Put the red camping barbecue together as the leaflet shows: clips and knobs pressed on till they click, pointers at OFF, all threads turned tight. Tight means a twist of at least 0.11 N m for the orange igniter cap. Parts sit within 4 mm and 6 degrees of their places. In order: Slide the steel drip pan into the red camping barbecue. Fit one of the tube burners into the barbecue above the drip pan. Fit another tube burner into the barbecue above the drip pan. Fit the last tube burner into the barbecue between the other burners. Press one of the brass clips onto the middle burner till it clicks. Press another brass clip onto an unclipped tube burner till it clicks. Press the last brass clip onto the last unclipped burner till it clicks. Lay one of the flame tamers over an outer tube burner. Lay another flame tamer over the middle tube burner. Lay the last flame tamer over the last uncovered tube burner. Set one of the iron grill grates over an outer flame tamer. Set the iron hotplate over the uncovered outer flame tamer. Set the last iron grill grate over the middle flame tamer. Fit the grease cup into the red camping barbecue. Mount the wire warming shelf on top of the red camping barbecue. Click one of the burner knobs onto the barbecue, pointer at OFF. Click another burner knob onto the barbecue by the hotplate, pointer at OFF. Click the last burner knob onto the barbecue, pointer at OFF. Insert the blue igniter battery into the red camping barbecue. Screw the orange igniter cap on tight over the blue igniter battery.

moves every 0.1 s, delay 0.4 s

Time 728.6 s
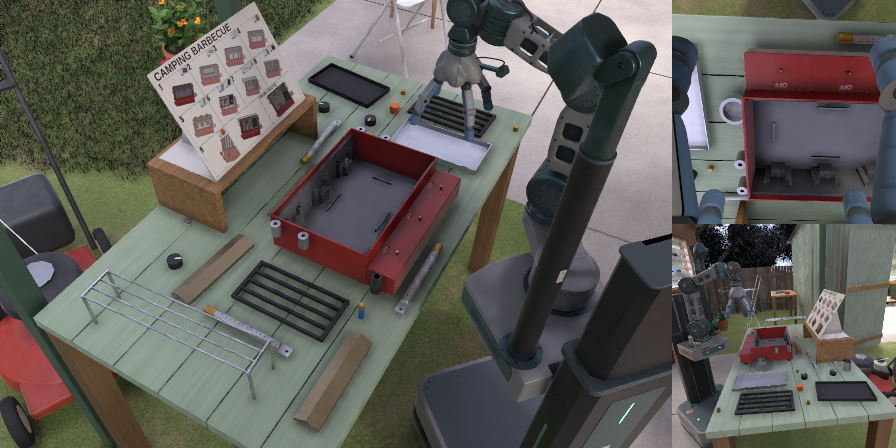C545 R565708547500600500404500471160t500407658i593500658m500593658r407500658e622663506

hold
R500497500
R500491500e500491500
R500483500e500482500
R500476500e500478500
R500474500e499479500
R500476500e499479500
R500479500e500479500
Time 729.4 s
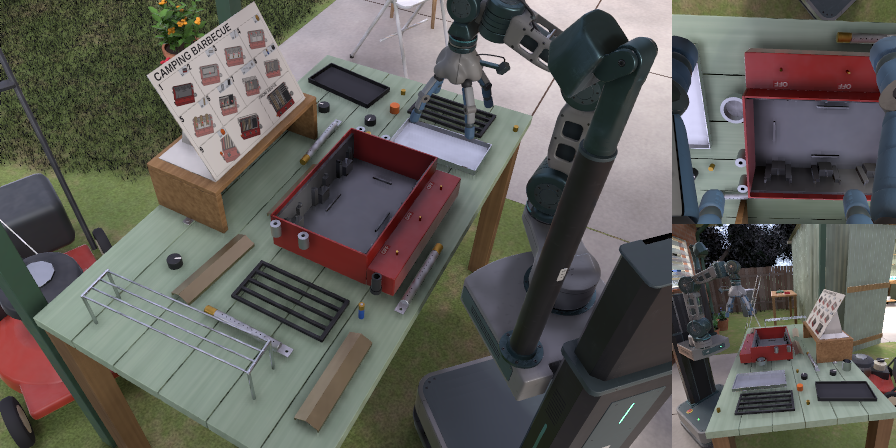C545 R565704547500600500404500471160t500407658i593500658m500593658r407500658e621660506

R500480500e500479500
R500481500e501479500
R500484500e502479499
Re502486499
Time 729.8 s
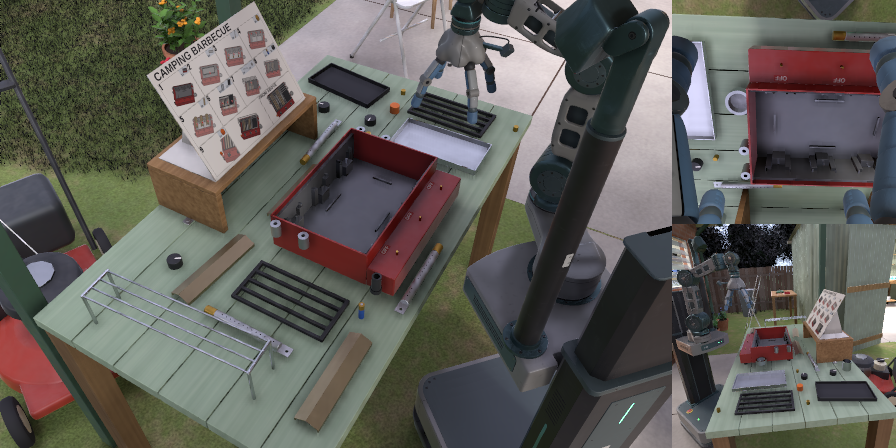C545 R565694547500600500404500471160t500407658i593500658m500593658r407500658e621651507

R500498500
hold
hold
hold
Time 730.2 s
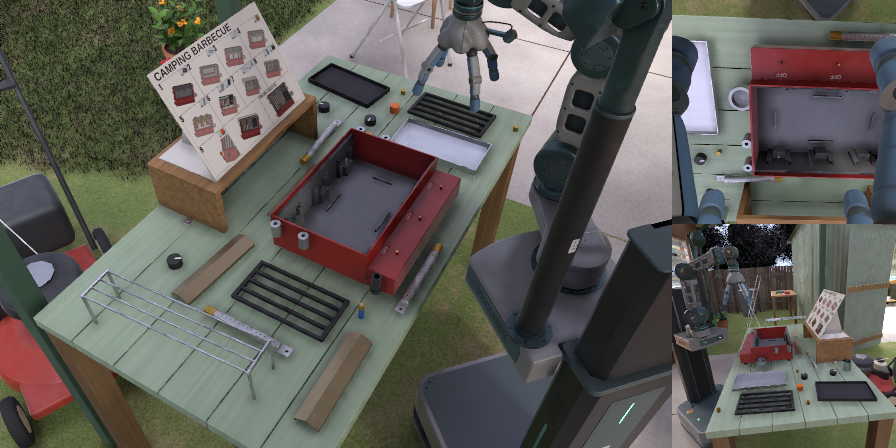C545 R565688547500600500404500471160t500407658i593500658m500593658r407500658e622642506

hold
Rt500497498i504500498m500504498r496500498
Rt500488494i512500494m500512494r488500494
Rt500479487i522500487m500522487r478500487
Rt500476484i524500484m500524484r476500484
Rt500482487i519500486m500519486r481500486
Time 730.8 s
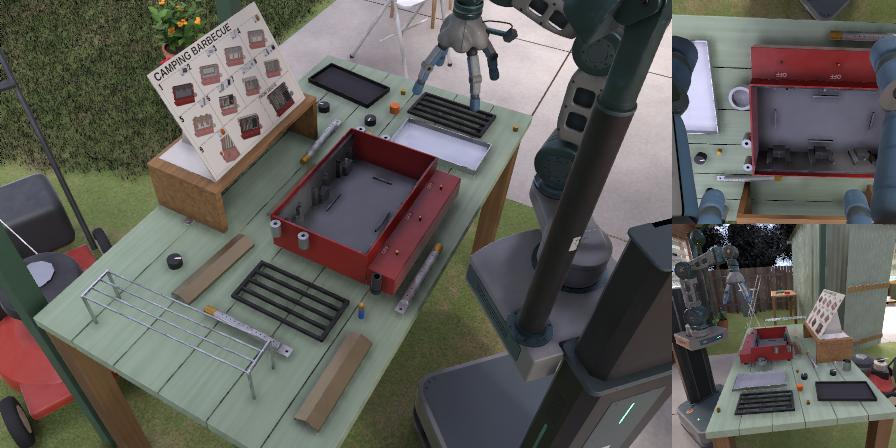C545 R565688547500600500404500471160t500406657i594500657m500594657r406500657e622643506

Rt500491493
hold
hold
R495507505500504500500t500504503i496500503m500496503r504500503
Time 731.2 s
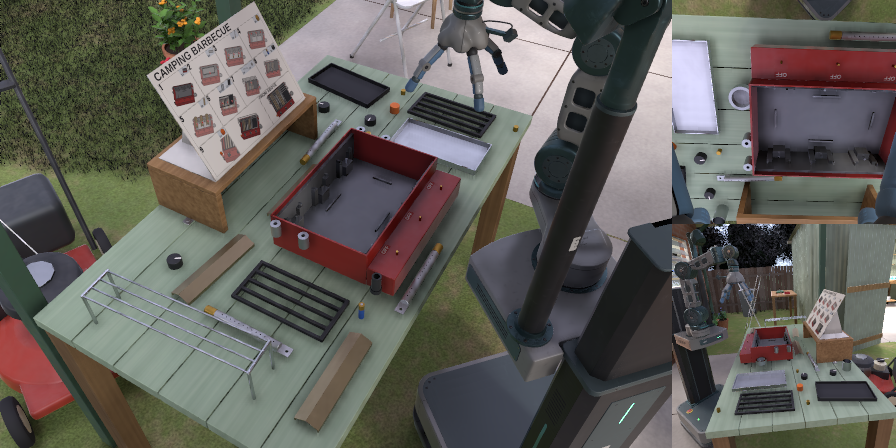C545 R565688547500600500404500471160t500381642i617500643m500617643r383500643e622643506

R489515513500509500500t500513509i487500509m500487509r513500509
R483521525500513500500t500513509
R480522535500516500500t500511507i489500507m500489507r511500507
R479522542500517500500t500509506i492500505m500492505r508500505
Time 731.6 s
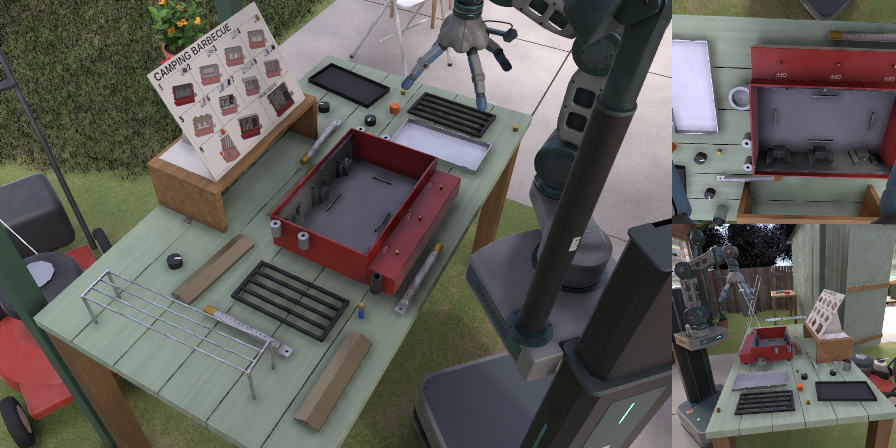C545 R565689547500600500404500473160t500379640i621500640m500621640r379500640e621643507

R480520546501518500500t500514509i485500509m500485509r515500509
R482519548501519501500t500513508
R484518548501520501500t500514505i488500507m500488507r512500507
R486518548501520501500t500514502i489500503m500489503r511500503
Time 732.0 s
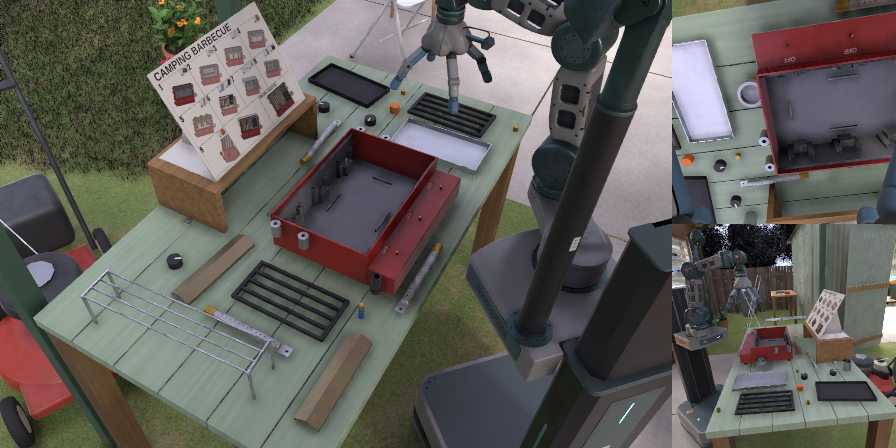C545 R556698561501600499400501495160t500394650i608500649m500608649r392500649e610644515

R488519547501520501500t500512500i489500501m500489501r511500501
R491519547501520500500t500511499i487500500m500487500r513500500
R493519546501520500500t500510500i488500500m500488500r512500500
R496520545501521500500t500505500i489500500m500489500r511500500
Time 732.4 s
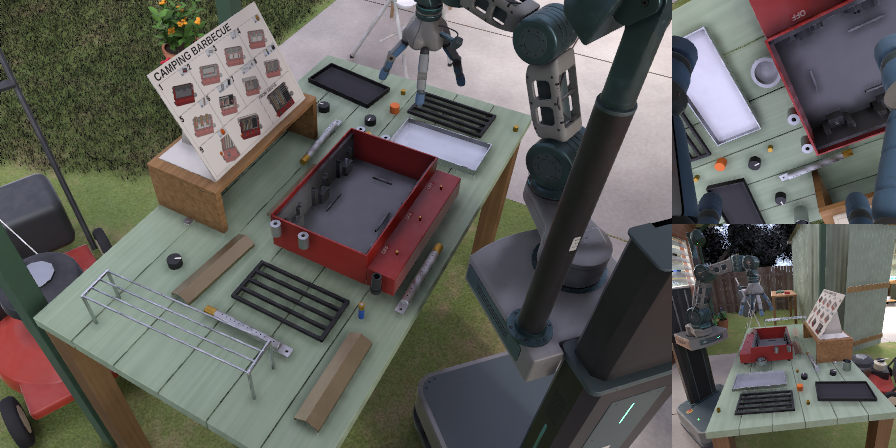C545 R549705581500600499403500523160t500411658i593500657m500593657r407500657e597650528

R500522544501520500500t500503500i495500500m500495500r505500500
R505524543501520500500i499500500m500499500r501500500
R509526541501520500500t500507500i492500501m500492501r508500501
R515529536501520500500t500501500i499500500m500499500r501500500
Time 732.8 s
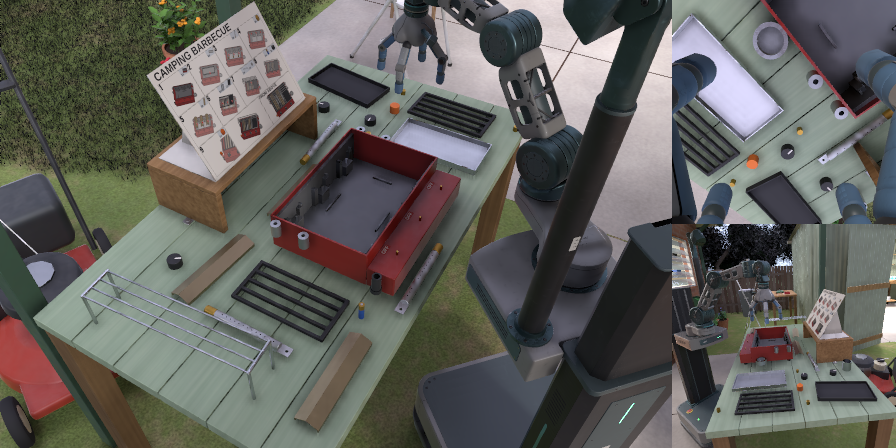C545 R545714600500600499414501551135t500424658i579500658m500579658r422500658e585661542

R521532531501520500500t500506501i491500501m500491501r509500501
R529534522501520500500t500497500i502500499m500502499r498500499
R534536514501520500500
R539534503501518501500
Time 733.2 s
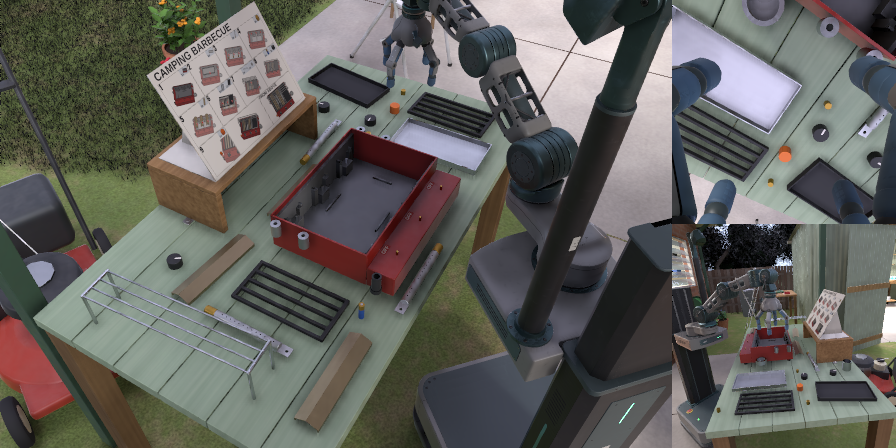C545 R548725616500600499433501574125t500428658i573500658m500573658r427500658e580677555

R540533495501517500500i502500500r498500500
R538530488501516500500
R533528485500513500500
R521524488500508500500
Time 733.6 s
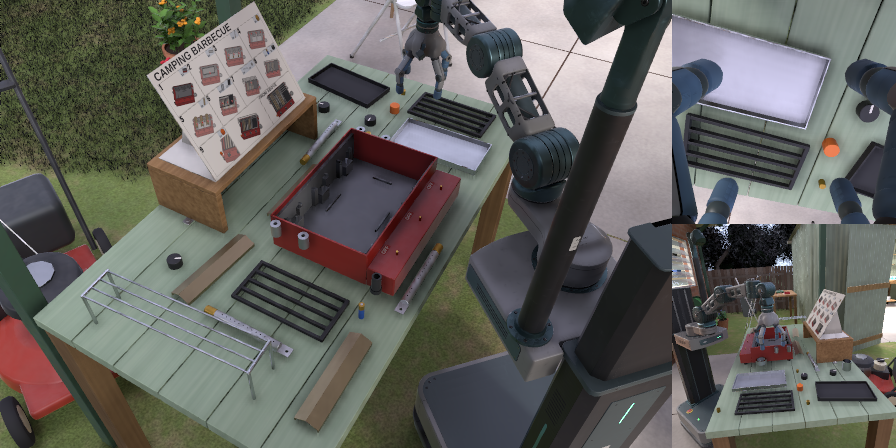C545 R562740623500600499456501590129t500426658i574500657m500574657r426500657e589674557

R509520495
R502512498500501500500
hold
hold
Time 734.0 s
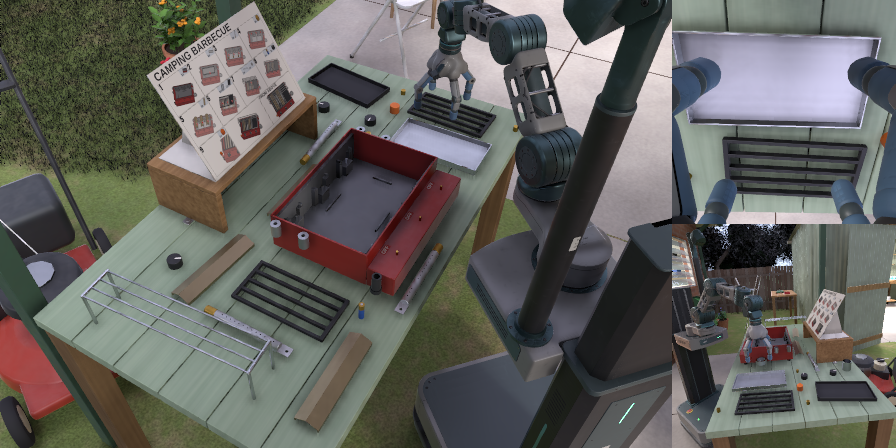C545 R576752619500600500474500597130t500426658i575500658m500575657r425500658e597666553

hold
R499510501
R499522500
R499534500
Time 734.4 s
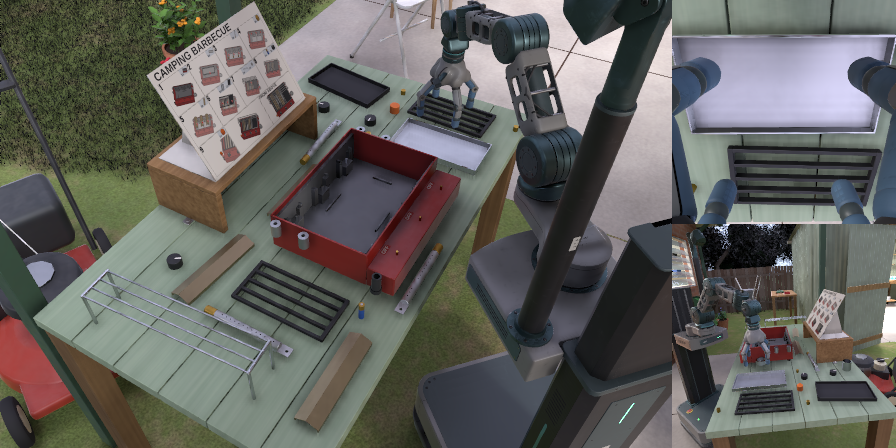C545 R576755618500600500475500597130t500426658i575500658m500575657r425500658e597666553

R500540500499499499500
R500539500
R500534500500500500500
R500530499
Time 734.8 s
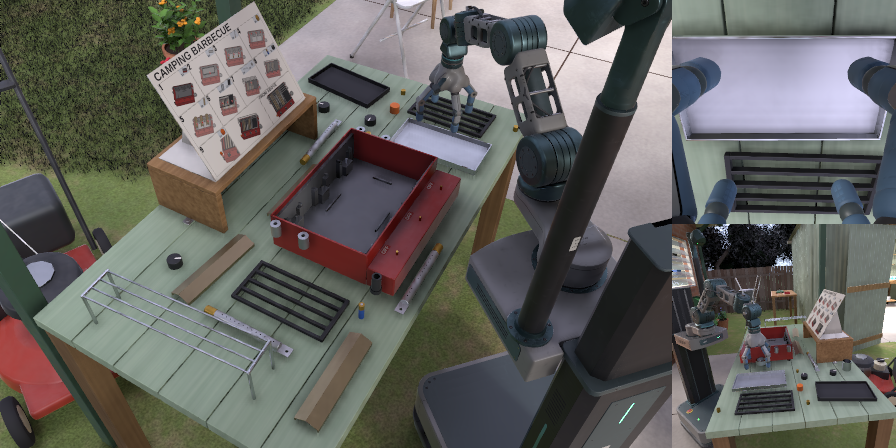C545 R576764618500600500475500597130t500426658i575500658m500575657r425500658e596669555

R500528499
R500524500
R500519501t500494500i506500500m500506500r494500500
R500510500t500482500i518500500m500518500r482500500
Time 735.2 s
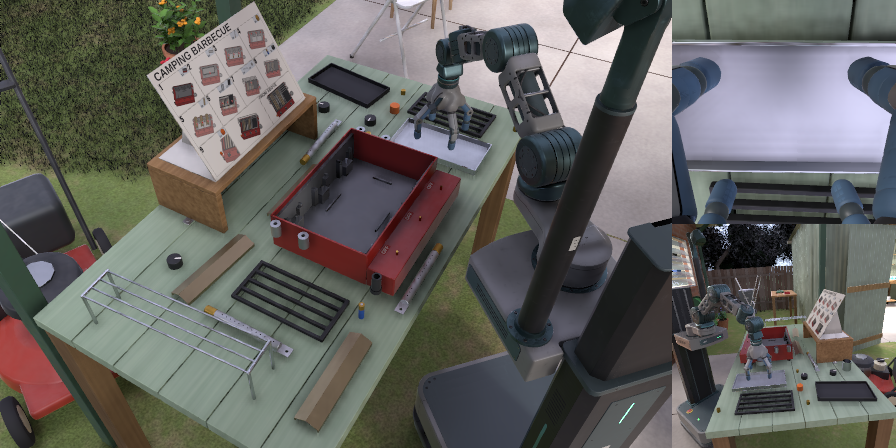C545 R576779618501600499475501597130t500426658i575500658m500575657r425500658e595677560

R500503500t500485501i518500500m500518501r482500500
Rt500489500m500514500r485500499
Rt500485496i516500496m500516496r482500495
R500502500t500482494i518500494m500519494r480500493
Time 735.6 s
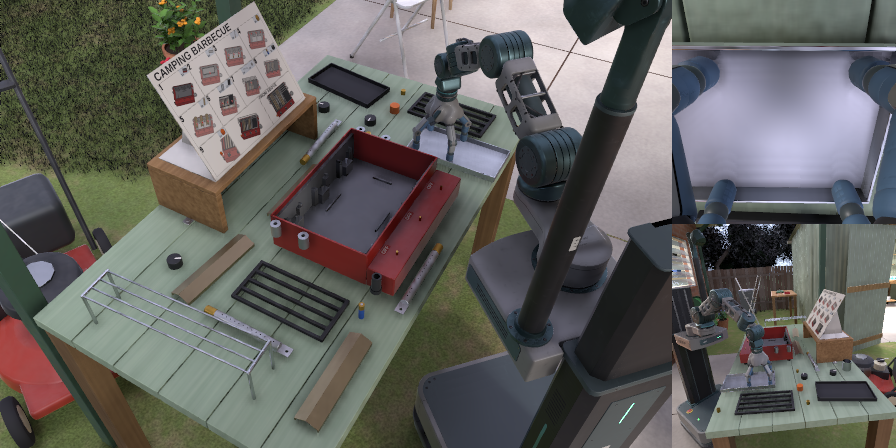C545 R576787618500600499475501597142t500419659i580500659m500580659r420500659e594681562

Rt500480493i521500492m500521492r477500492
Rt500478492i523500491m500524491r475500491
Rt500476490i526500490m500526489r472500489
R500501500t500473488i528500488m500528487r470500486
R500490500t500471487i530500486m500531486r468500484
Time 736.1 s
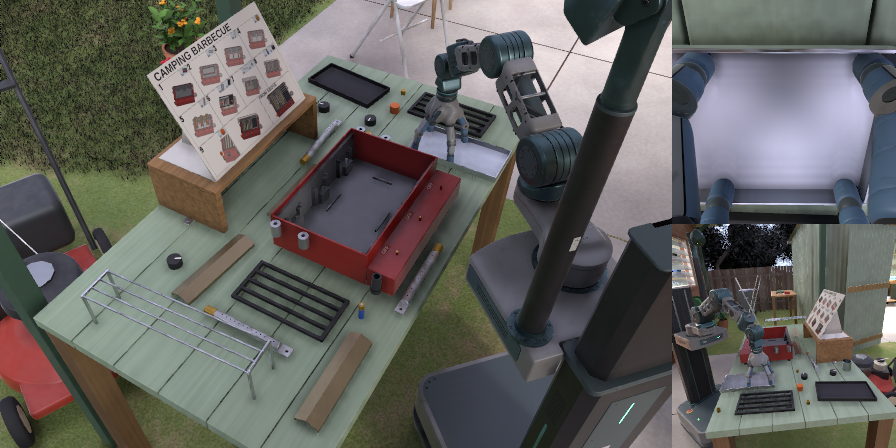C545 R576787618500600500475501597142t500419662i581500662m500580662r420500662e594681562

R500476500500498500500t500469485i532500484m500533484r465500482
R501459500500493500500t500467484i534500482m500536483r463500480
R501450499500488500500t500465482i536500480m500538480r461500478
R498447495499485500500t500463481i538500478m500540478r459500476
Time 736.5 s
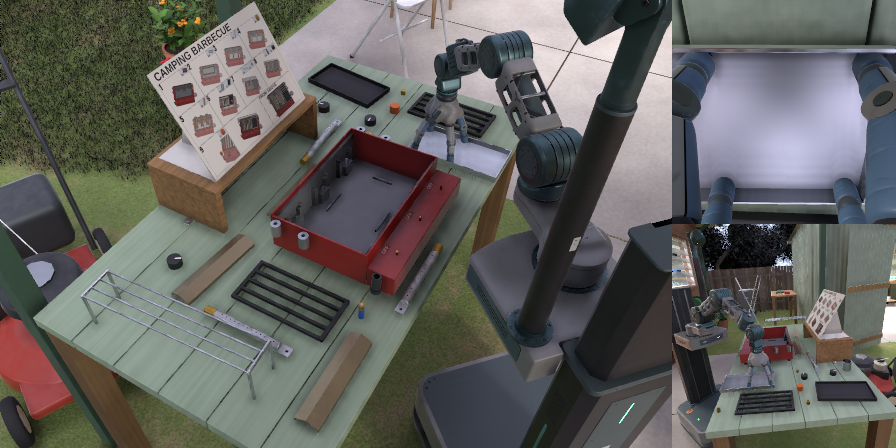C545 R576786618501600499475501597142t500419662i581500663m500580662r420500664e594680561

R493449489499482500500t500461479i540500476m500542476r457500474
R486455481500481500500t500459477i542500474m500544474r457500474
R481463474500481500500t500458477i544500475m500546472r456500475
R476471469499481500500i545500475m500546472r455500475
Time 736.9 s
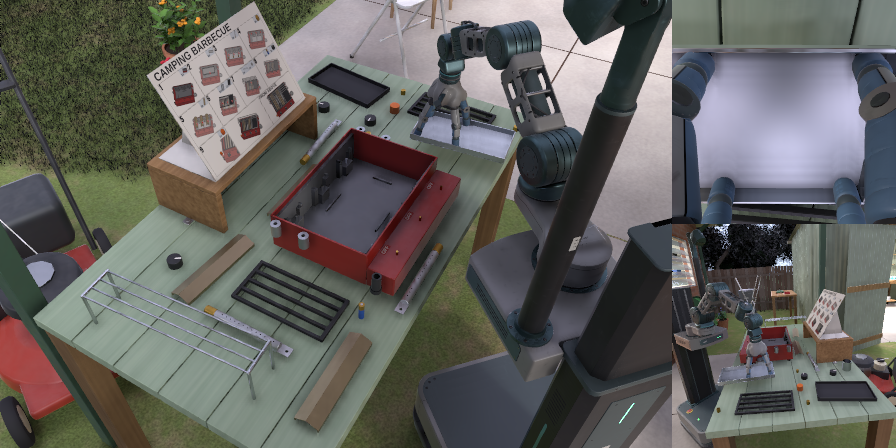C545 R576766618500600500460500592143t500419662i581500663m500580663r420500663e596670556

R473477467499482499500t500458476i547500473r453500474
R471482466500482499500i548500472m500547473r451500473
R470485465500481500500i550500470m500548472r449500471
R470489464499481500500t500457476i552500468m500549471r447500469
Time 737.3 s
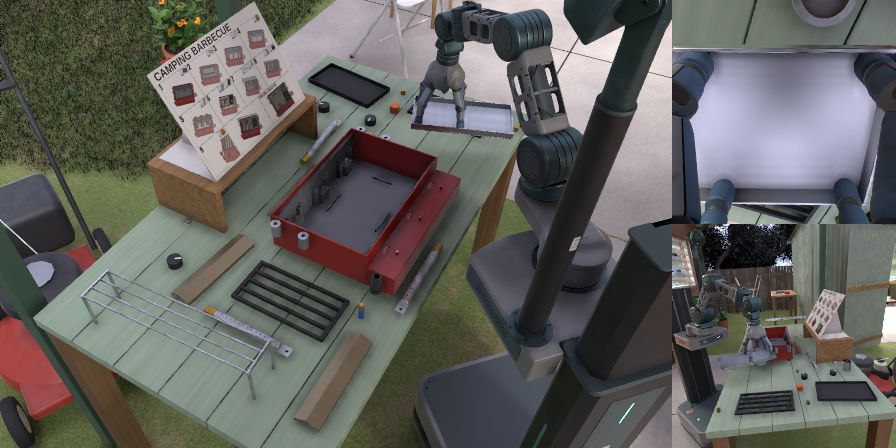C545 R569750607500600500436500577143t500418662i581500660m500580662r421500661e596659545

R469492464499482499500i553500467m500550470r446500467
R469495464500482499500m500551469r445500467
R468496464500481500500m500553467
R468498464500481500500i552500466m500554466
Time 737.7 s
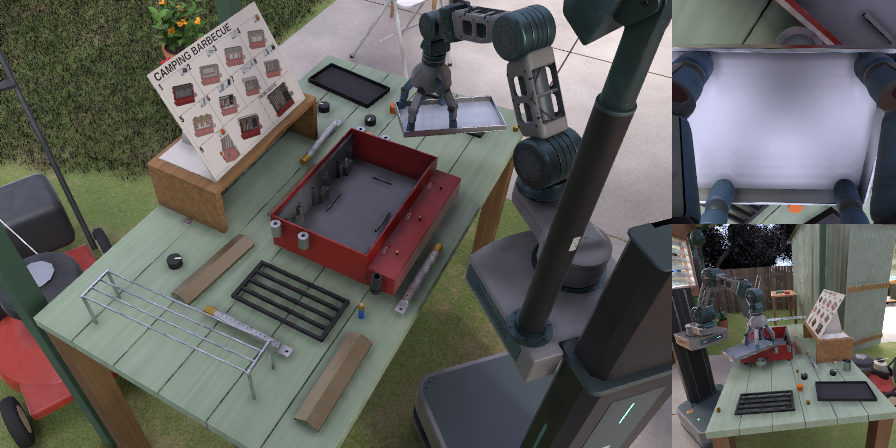C545 R556744592500600500417500556143t500418661i581500660m500580661r421500661e592653535

R467500463500481499500m500554466
R466503462500482499500
R465505462499482500500
R465507462499481500500
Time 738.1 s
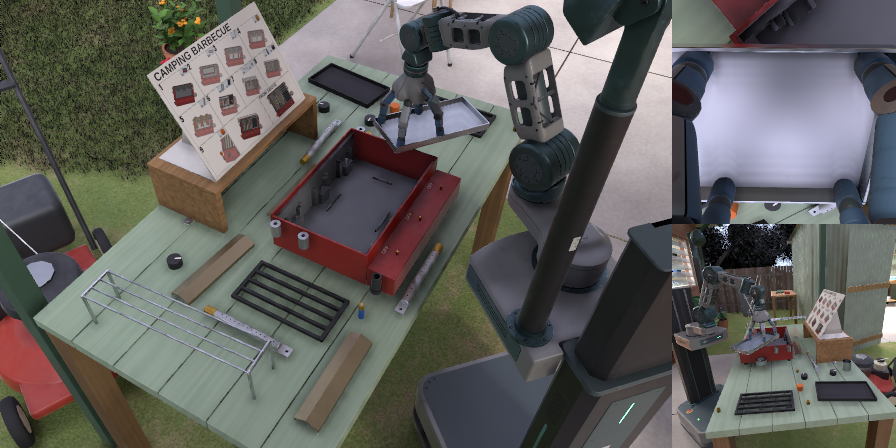C545 R543742577500600501405499531143t500418662i582500662m500580662r421500663e588650526

R464510462500482500500
R463513462501483500500
R465516463500483500500
R471520470500485499500
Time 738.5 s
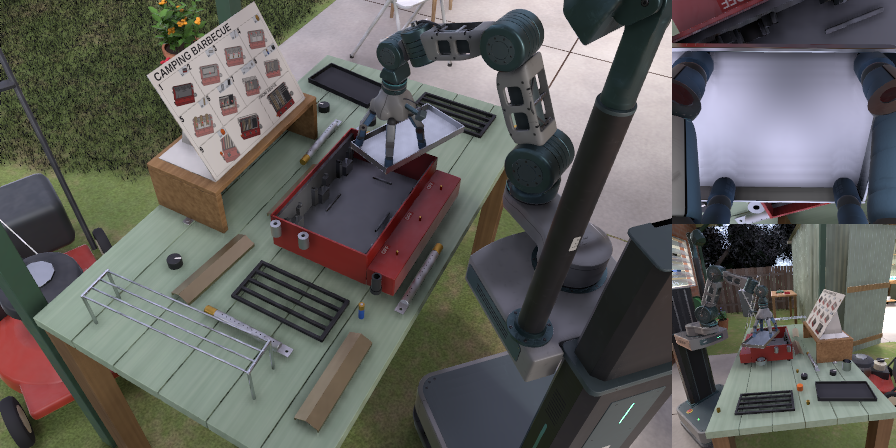C545 R529745560500600500400500504143t500418662i582500662m500580663r421500663e581650520

R478525478500489500500
R487534488500494500500
R496540495
R500539498
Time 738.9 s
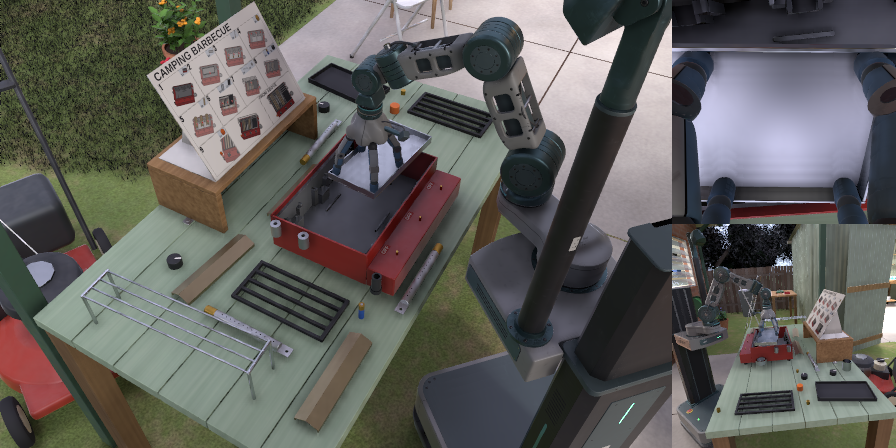C545 R514752545501600500402501479143t500418662i582500662m500580663r421500663e571652516

R501532499
R502515503i499500500m500500499
R502503502t500492496i487500510m500487510r489500496
Rt500517503i465500523m500465523r526500502
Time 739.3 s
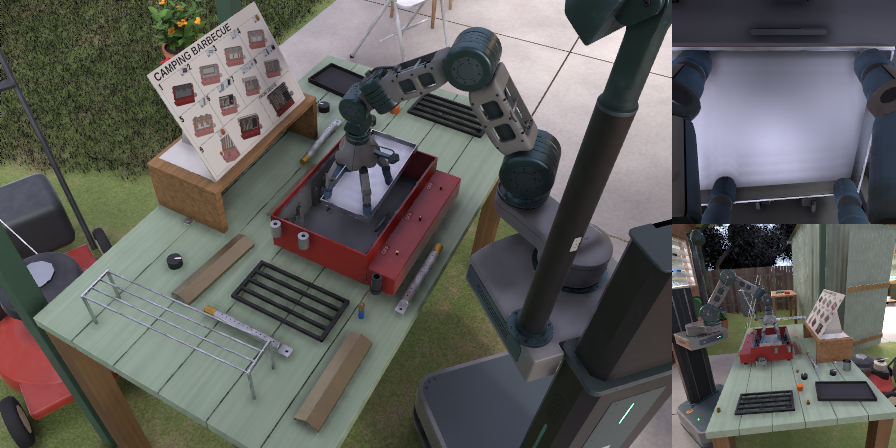C545 R511766541502600505404503474160t500416662i612500648m500612648r422500663e562657515

Rt500536502i449500521m500449521r554500497
Rt500536503i450500517m500450517
Rt500518500i458500507m500458507r529500497
Rt500461493i513500497m500513497r444500493
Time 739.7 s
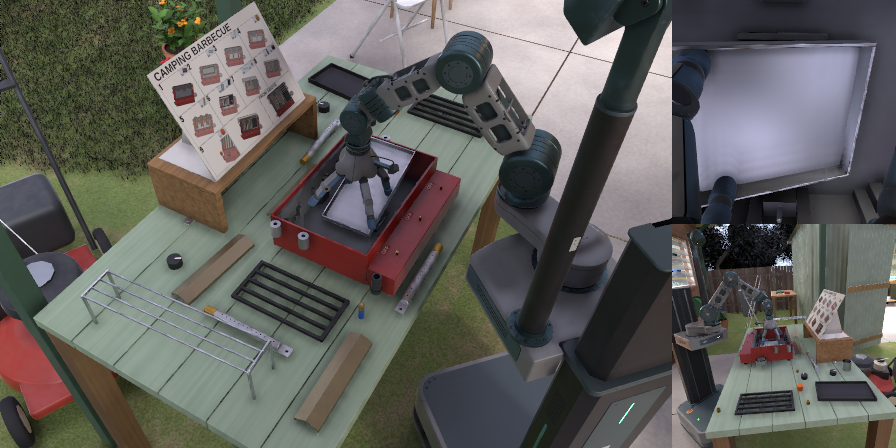C545 R511770541501600501403501474160t500422662i607500650m500607650r430500664e561659518

Rr435500495
R499501501r444500494
R495509503500498500500
R492516504500497500500m500504499
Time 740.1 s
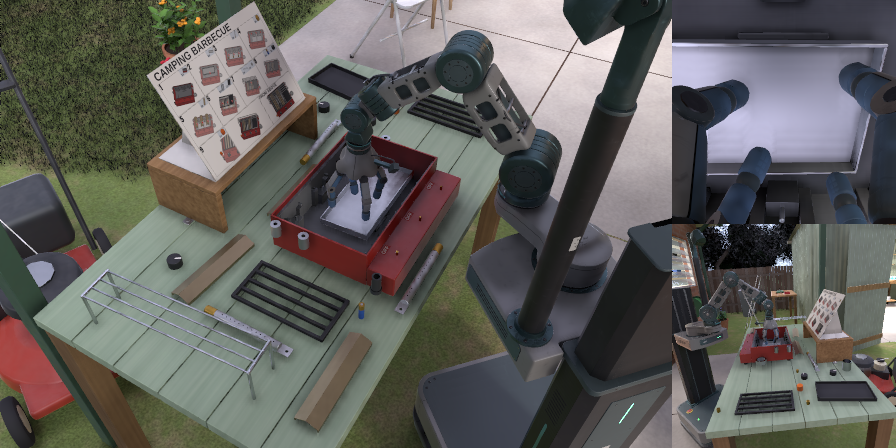C545 R511770541501600500403501474106t500441664i566500662m500567662r462500664e561659518

R493518504
R495516503501499501500
R498514502501499501500
R499511500
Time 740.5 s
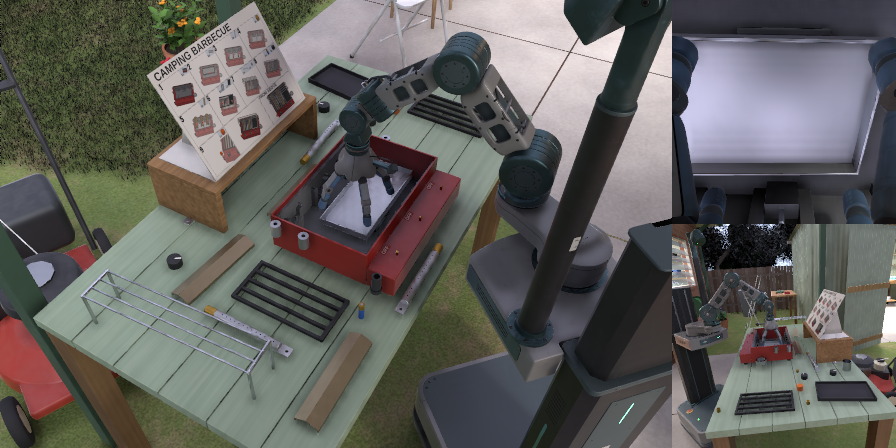C545 R509774542501600500404501472160t500407657i593500658m500593657r407500658e558661519

R499506500
hold
hold
R500491500
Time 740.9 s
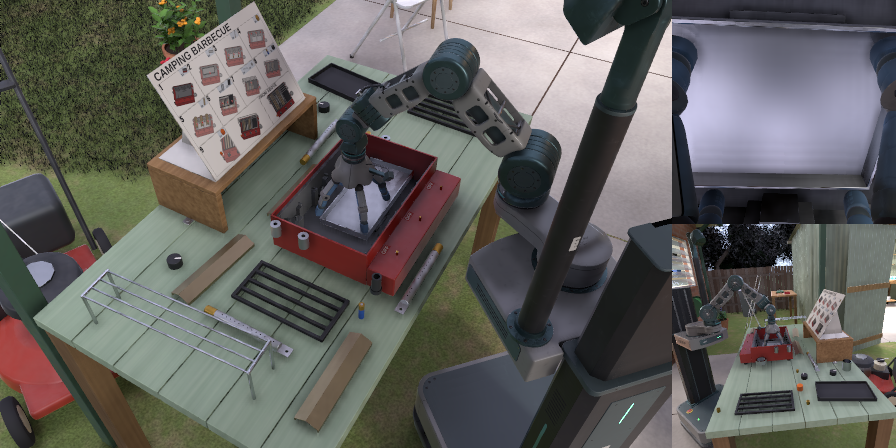C545 R508780543500600501404500471160t500406657i593500657m500594657r407500658e555665521

R500482501
R502482500500500500500
R504488499t500505500i494500500m500494500r506500499
R507493499501501499500t500511500i488500500m500488500r512500499
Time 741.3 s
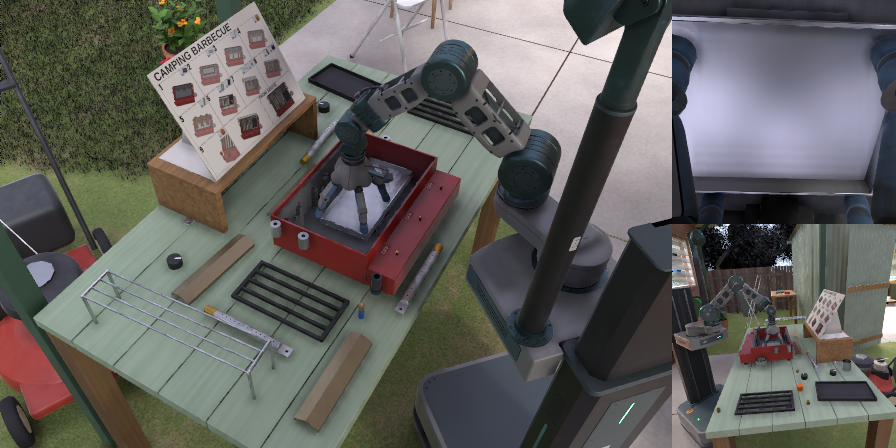C545 R508778543500600501404500471160t500406657i593500657m500594657r407500658e555664520

R508496499t500513500i488500500m500488500r511500500
R509497498501502499500t500512500i489500500m500489500r511500500
R508497499t500503500i499500500m500499500r502500500
R505498499t500510502i484500502m500484502r517500502
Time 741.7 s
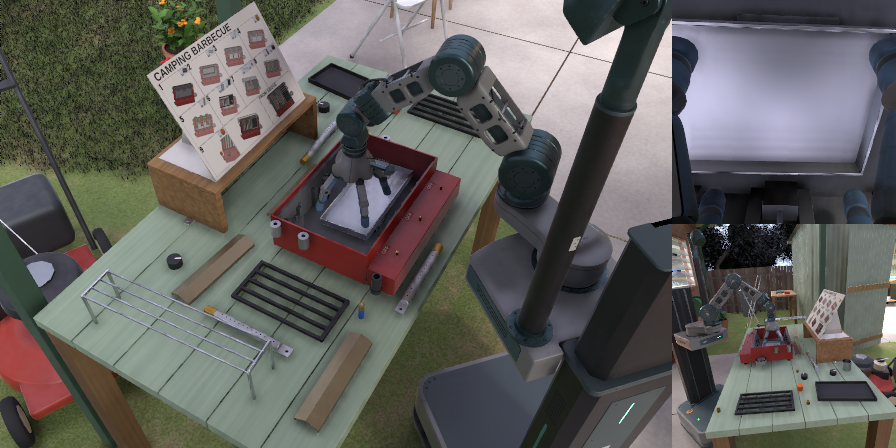C545 R509773543501600502404501471158t500411657i588500658m500589658r412500658e559661519

Rt500504500i496500500m500496500r504500500
Rr503500499
Rt500503500i496500500m500496500r504500500
R500501500t500500499i501500499m500501499r499500499
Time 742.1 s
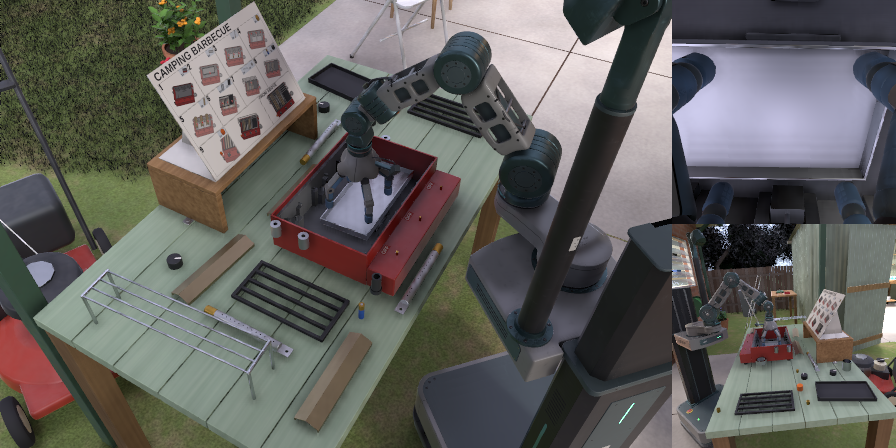C545 R513772543501600502404502473138t500422658i579500658m500579658r422500658e561659518

R500508500500500499500
R499516500499501498500m500502499
R499519500499501497500t500499500
R499517500499501498500t500494501i506500500m500505500r495500500
R500510500t500483500i517500500m500517500r483500500
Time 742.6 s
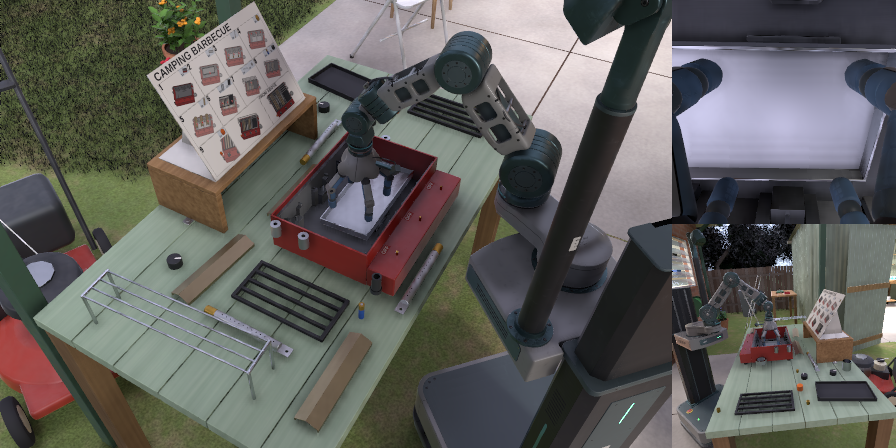C545 R513773543502600502404502473127t500427658i572500658m500573658r428500658e560660518

R500502500t500482500i518500500m500519500r481500500
Rr486500500
R500501500t500485497i515500497m500516497r484500497
Rt500482495i518500495m500519494r481500494
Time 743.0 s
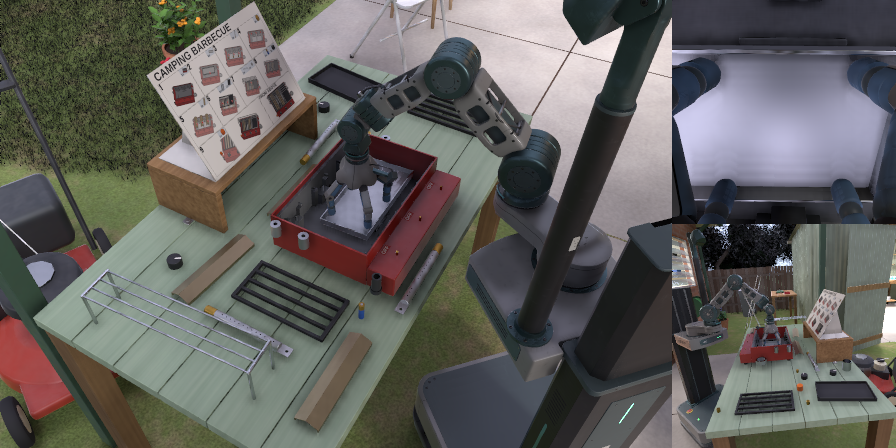C545 R512780543505600501404505474135t500423658i577500658m500576658r424500658e555664520

Rt500480493i520500493m500521492r478500492
Rt500478491i522500491m500524490r476500490
Rt500476489i525500490m500526489r473500489
R500502499t500473488i527500488m500529487r471500487
